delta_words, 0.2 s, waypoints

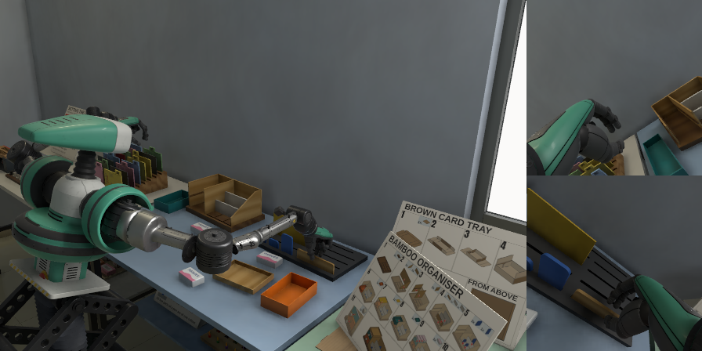R 188 785 1430, 4 100 5, 69 -7 72, 18, tips 15 30 125, 24 63 126, 7 64 126, -10 40 66, -21 39 60. L -484 507 1849, 32 87 37, -58 49 -65, 19, tips 15 -30 125, 23 -63 126, 7 -64 125, -10 -41 65, -22 -39 60. Base. Camera 1605, 0 33 94, 100 -1 0

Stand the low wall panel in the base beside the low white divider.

R down 12 tipaway 0 open 1t500499500r500500500l500500500 L right 0 open 1t500500500i500500499m500500500r500500500l500500500 B500500500
